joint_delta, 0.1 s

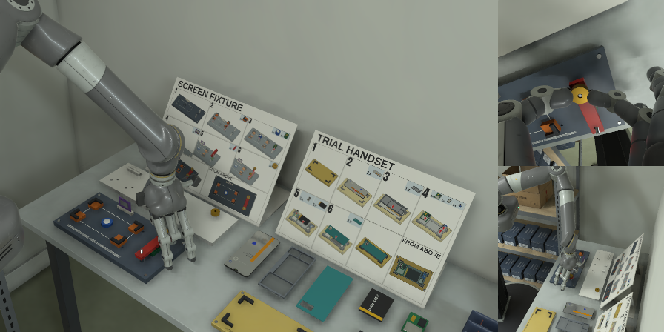R joints -21 72 -51 112 70 56 32, 499 -179 48, 0 0 -100, -64 -77 -1, 17, tips 0 -22 157, 30 97 175, 0 18 159, -30 94 176. Torso joints 905. Base. Camera -378 -623 964, 79 21 -58, 31 -95 8

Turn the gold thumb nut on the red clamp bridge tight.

R491512489496500515608485t500514493i500497501m500477486r500500500 B500500500
